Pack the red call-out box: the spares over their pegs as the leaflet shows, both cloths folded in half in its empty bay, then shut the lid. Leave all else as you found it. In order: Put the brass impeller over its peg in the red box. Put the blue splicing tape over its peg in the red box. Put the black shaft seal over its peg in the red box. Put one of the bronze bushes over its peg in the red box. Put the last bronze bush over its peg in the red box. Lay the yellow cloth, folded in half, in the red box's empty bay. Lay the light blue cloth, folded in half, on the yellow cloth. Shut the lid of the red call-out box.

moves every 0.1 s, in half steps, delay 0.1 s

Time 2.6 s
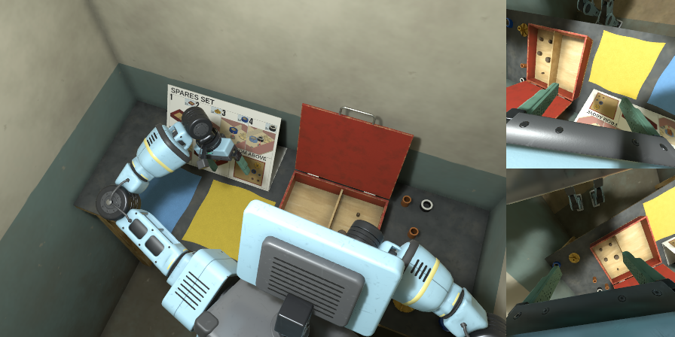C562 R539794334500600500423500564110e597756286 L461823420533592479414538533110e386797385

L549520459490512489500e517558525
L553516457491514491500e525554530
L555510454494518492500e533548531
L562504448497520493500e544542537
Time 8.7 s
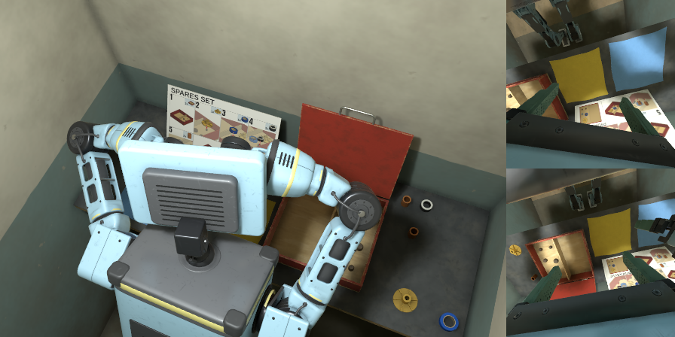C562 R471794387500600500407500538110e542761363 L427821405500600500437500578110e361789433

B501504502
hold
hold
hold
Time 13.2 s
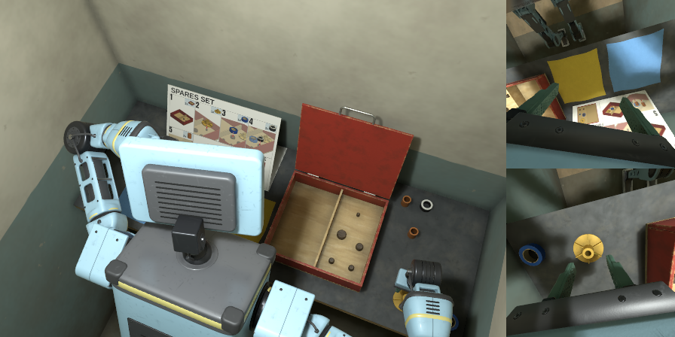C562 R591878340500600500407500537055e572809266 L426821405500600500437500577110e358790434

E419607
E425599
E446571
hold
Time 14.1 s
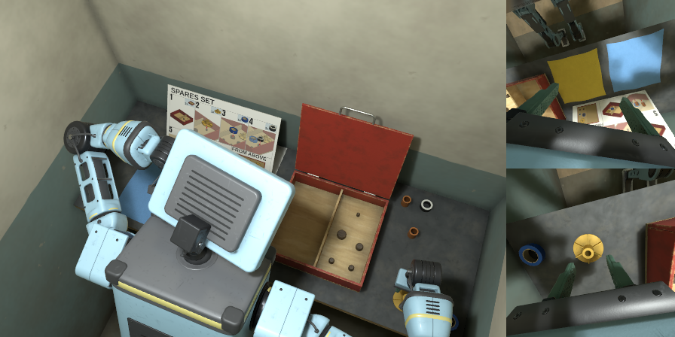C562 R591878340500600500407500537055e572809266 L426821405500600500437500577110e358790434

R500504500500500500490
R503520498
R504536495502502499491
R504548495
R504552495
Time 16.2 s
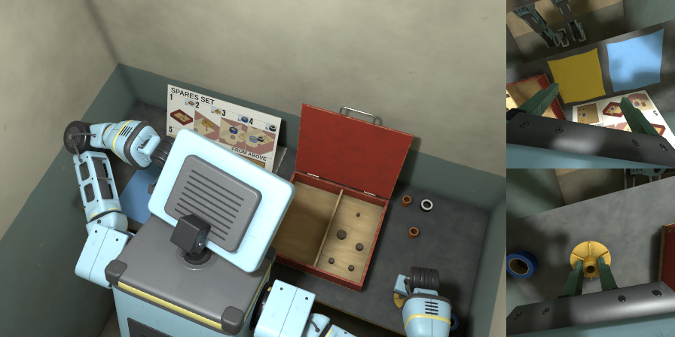C562 R592887339500600501407500537026e573809268 L426821405500600500437500577110e358789434

R485414543
R479424564
R472452582
R469480596
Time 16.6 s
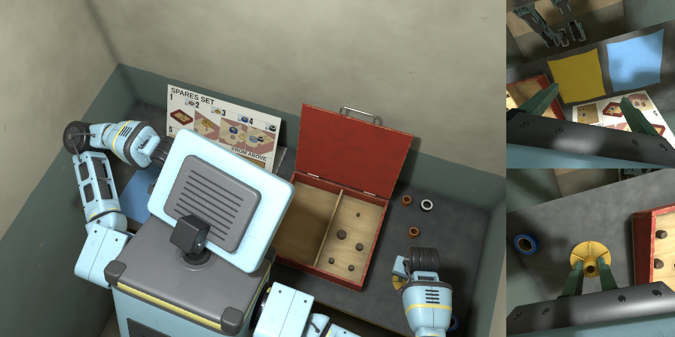C562 R589871350500600501407500537026e575809272 L426821405500600500437500577110e358789434

R468494602
R468498602
R468500602
R468500602
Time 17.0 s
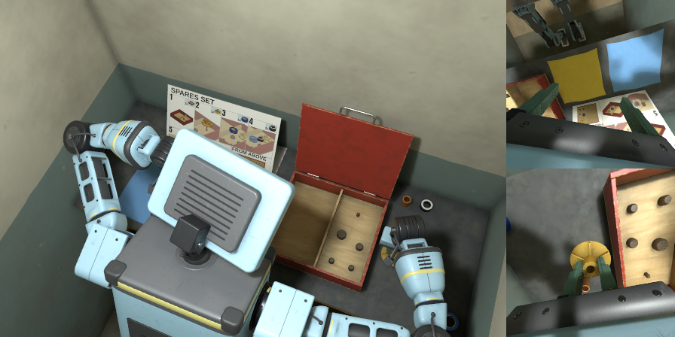C562 R582870371500600500407500537026e582810291 L426821405500600500437500577110e358789434

R469498599e508498597
R471498591
R478498569
R485498546
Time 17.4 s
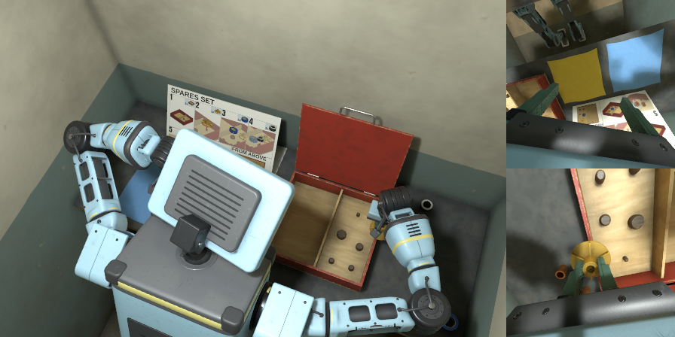C562 R575870393500600500407500537026e584810316 L426821406500600500437500577110e358789434

R494498523
hold
hold
hold
hold
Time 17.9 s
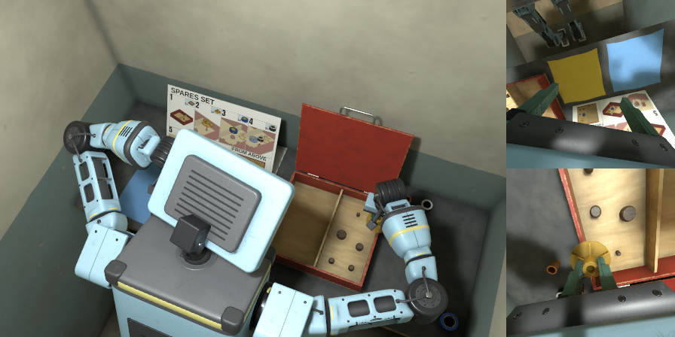C562 R574870396501600501407500537026e584810319 L426821405500600500437500577110e358789434

R486500511498500501500
R470502527
R453504542
R447510551500498500500
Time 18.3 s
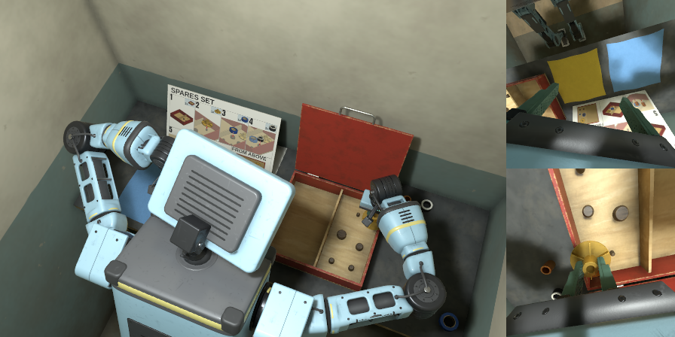C562 R569870401500600500407500537026e583811325 L426821405500600500437500577110e358789434

R455524544
R467538531
R483544514
R495542503
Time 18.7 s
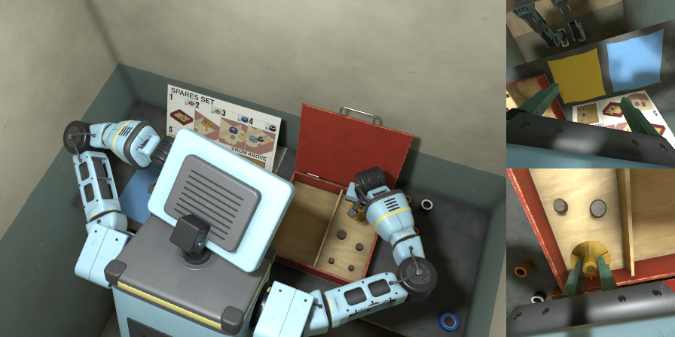C562 R561877408500600500407500537026e581813333 L426821405500600500437500577110e358789434

R500532500e498508504
R500524500e499502503
R500520500
R501522497498500501500
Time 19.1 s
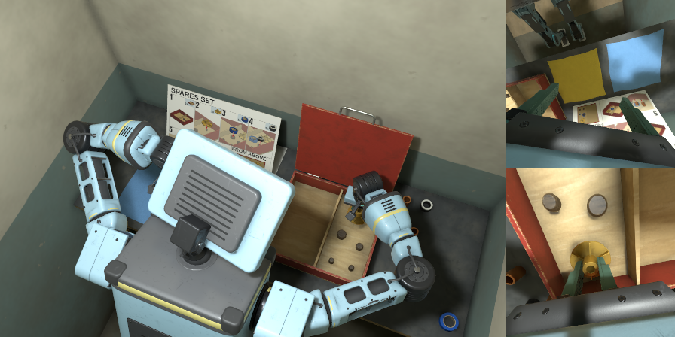C562 R561883409500600501407500537026e580815334 L426821405500600500437500577110e358789434

hold
hold
hold
R499500496500500500510
R499500496500500500509
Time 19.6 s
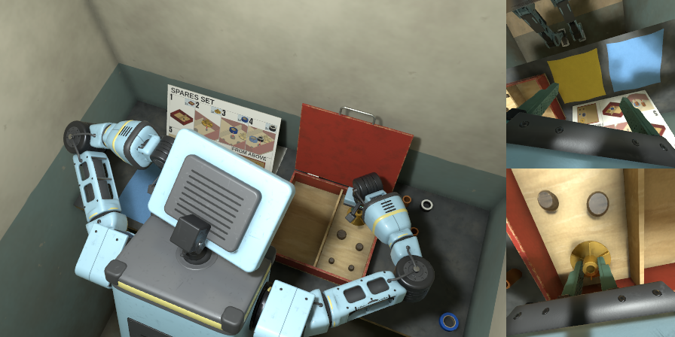C562 R561886409500600500407500537026e580816335 L426821405500600500437500577110e358789434

hold
R500500500
R500498500
R500482500
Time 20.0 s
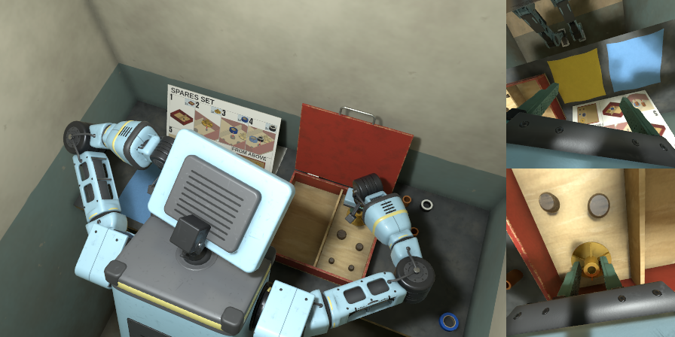C562 R561886408500600500407500537035e580816334 L426821405500600500437500577110e358789434

R502462499
R511444483499506498500
R525440465499514498540
R541458442501524497540
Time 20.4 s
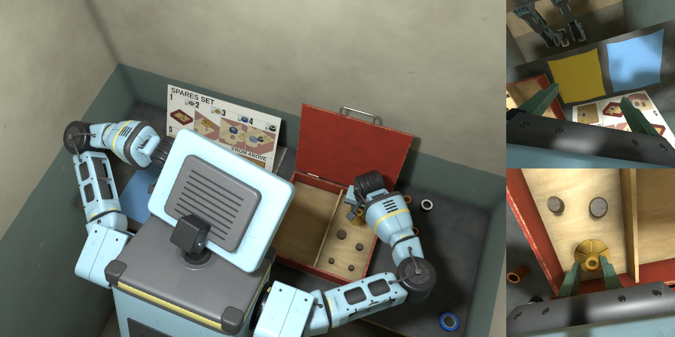C562 R562879407500600500408500538035e581814333 L426821405500600500437500577110e358789434

R552482426502532496540
R555496419504536495531
R556500421504536495500
R556502421501534494500
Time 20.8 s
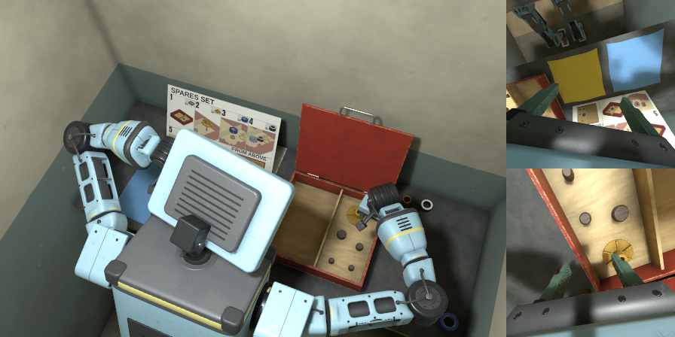C562 R572873392503600502418501557080e584812316 L426821405500600500437500577110e358789434

R556500421501536494500
R556502421501536494500
R556504421503536493500
R556506418504536495500
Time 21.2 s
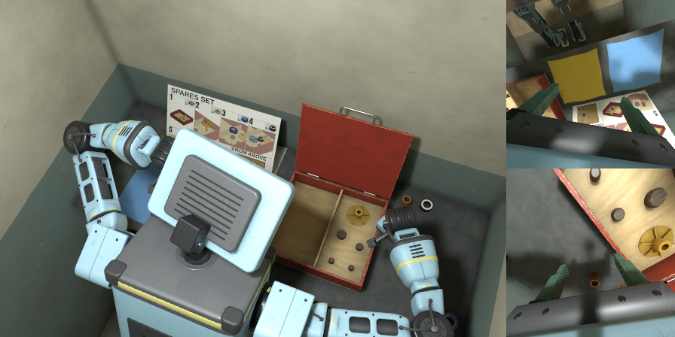C562 R584873375508600502436503577082e583811297 L426821405500600500437500577110e358789434

R556508418502536496500
R557510420501536494500
R556514421501534494500
R556516418504536495500e474498438
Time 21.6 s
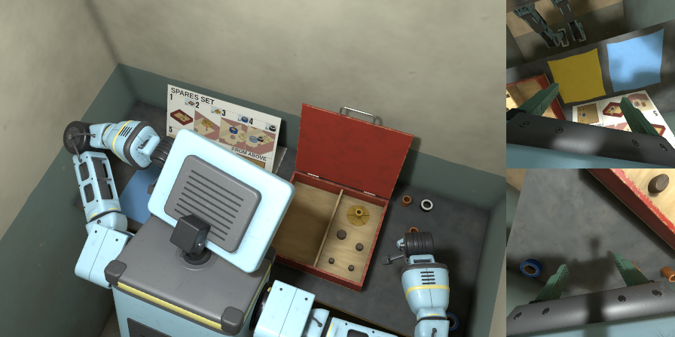C562 R598875356512599501462503592082e578809278 L426821405500600500437500577110e358789434

R558516417504536495500e473500441
R556516418503536493500e473500448
R558516420503536493500
R555520419501534494500
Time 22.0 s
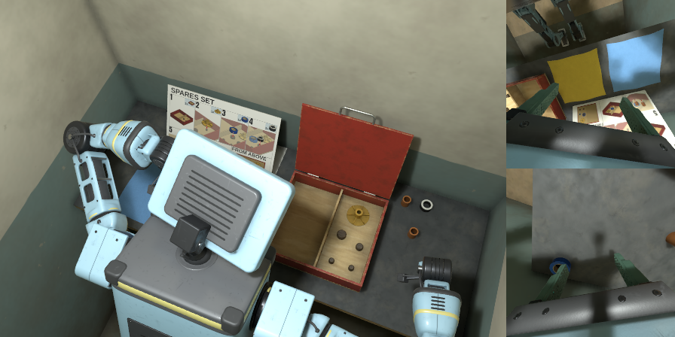C562 R609878340516599501485502599082e574809268 L426821405500600500437500577110e358789434

R552516426502532496500
R538512442502524496500
R526508459501516497500
R513504480499508498500
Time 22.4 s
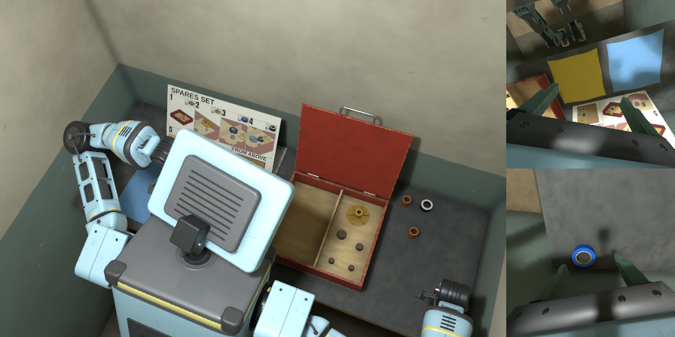C562 R619882324519598498508500600082e569808262 L426821405500600500437500577110e358789434

hold
hold
hold
R502516499502500499490
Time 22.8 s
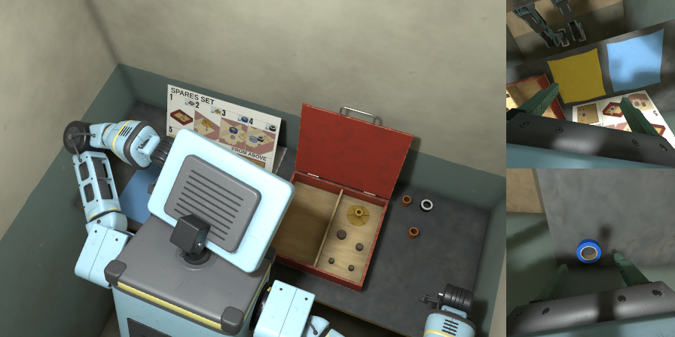C562 R621882322520598497511501599082e569808261 L426821405500600500437500577110e358789434

R503534498502502499487e502508503
R505544497
R506544498
R503536498
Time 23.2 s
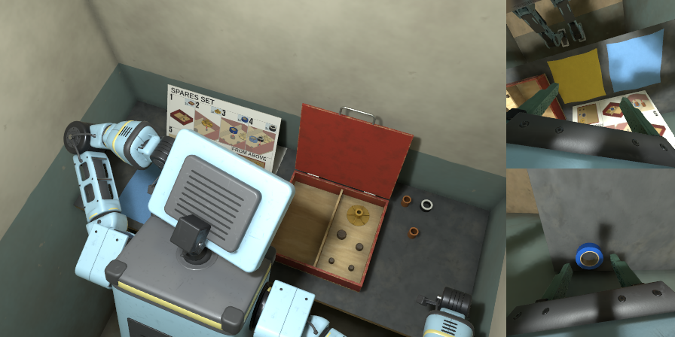C562 R622889321520598498512500599069e570809262 L426821405500600500437500577110e358790434

R502524499
R502514499
R502510499
R502506499501500502500
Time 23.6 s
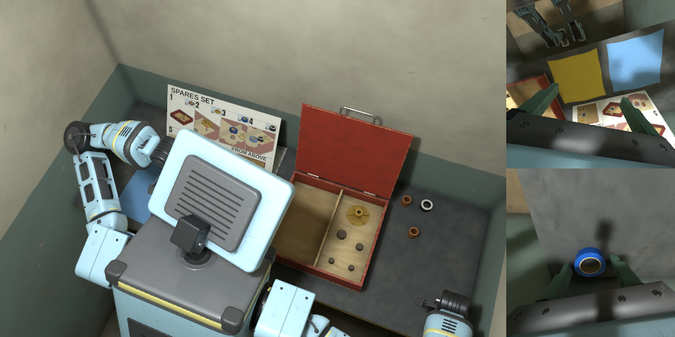C562 R622894321520598498512500599069e571809264 L426821405500600500437500577110e358790434

R501502502
hold
R498500501500500500460
R500500500500500500460
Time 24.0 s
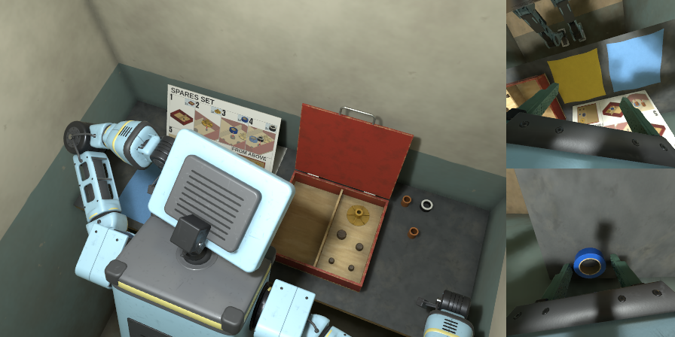C562 R622895321520598498512500599069e571809264 L426821405500600500437500577110e358790434

R500500500500500500460
R500500500500500500460
R500498500500500500490
R497482499500500500490
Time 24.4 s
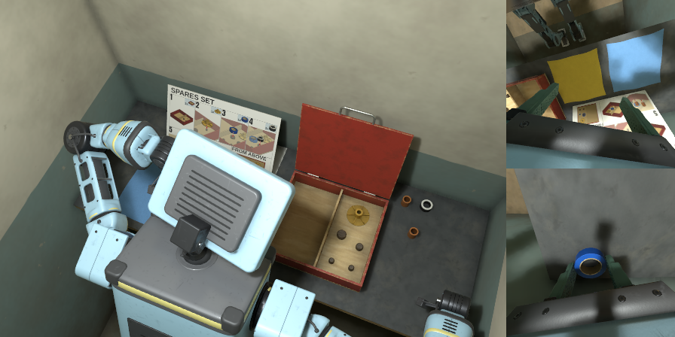C562 R622895321520598498512500599053e571809264 L426821405500600500437500577110e358790434

R492460503500500500490
R485434510e487500480
R478418517e487500480
R465416530e492498488
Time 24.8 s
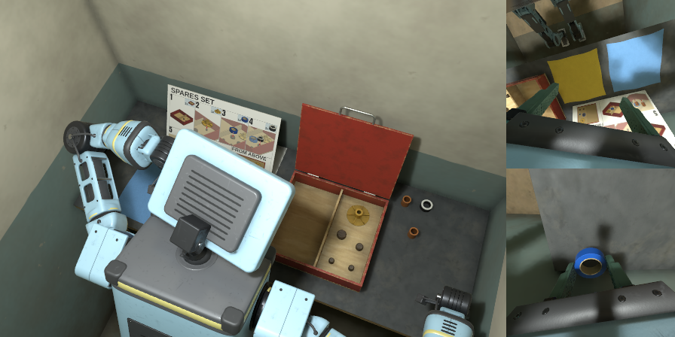C562 R620884323520598498512499599053e569808262 L426821405500600500437500577110e358789434

R452430543e500498500
R440456558e512500518
R428482569e520502530
R424494573e525504539
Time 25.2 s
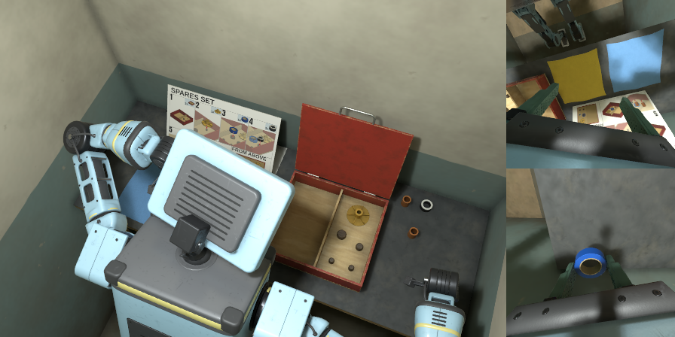C562 R609872333520598498512500599053e569808262 L426821405500600500437500577110e358790434

R423500572
R424500573
R421504573
R421500573
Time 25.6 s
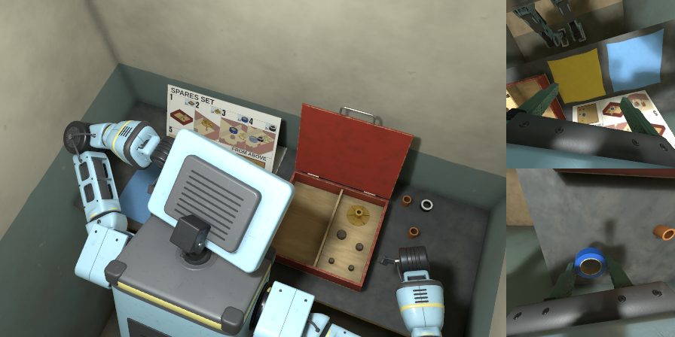C562 R592871349520598498512499599053e575809271 L426821405500600500437500577110e358789434

R423500572
R423500572
R423500572
R424500573e518506601
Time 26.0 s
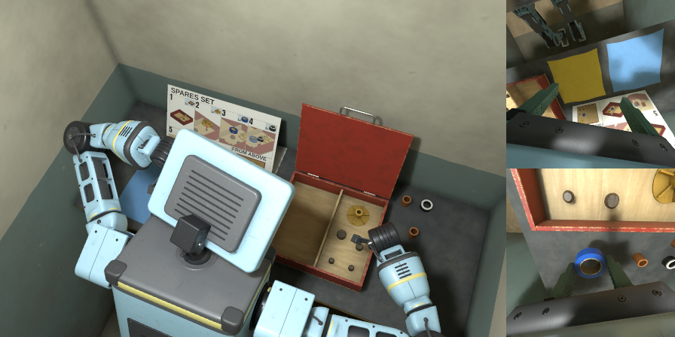C562 R575871364520598498512499599053e582810288 L426821405500600500437500577110e358789434

R424502573e513500604
R426500570
R432502564
R446500549
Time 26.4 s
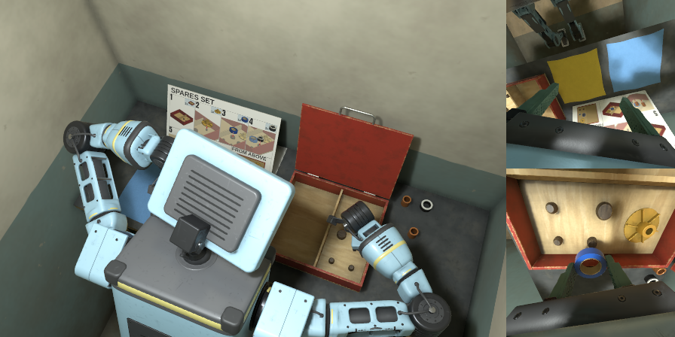C562 R559871380520598498512499599053e584811310 L426821405500600500437500577110e358789434

R464500533
R484498515
R496500505
hold
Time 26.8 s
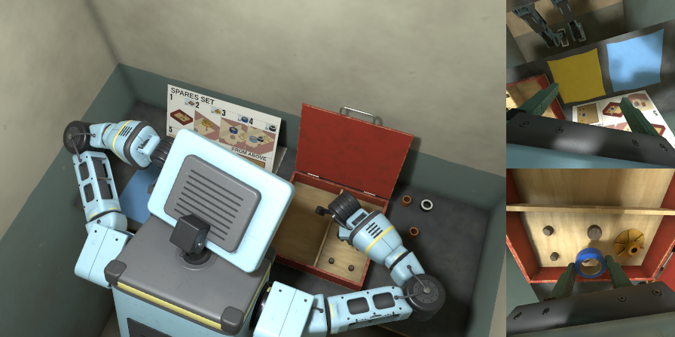C562 R553872386520598498512499599053e583812322 L426821405500600500437500577110e358789434

hold
R486502511498498501500
R472506523
R470524527
R476540522
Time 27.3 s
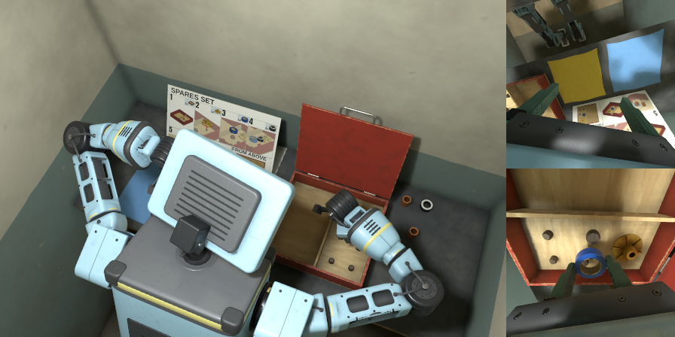C562 R550872388519598498512500599053e583813326 L426821405500600500437500577110e358789434

R486546511
R495542503500498500500
R500534500e497506507
R500526500500500500500
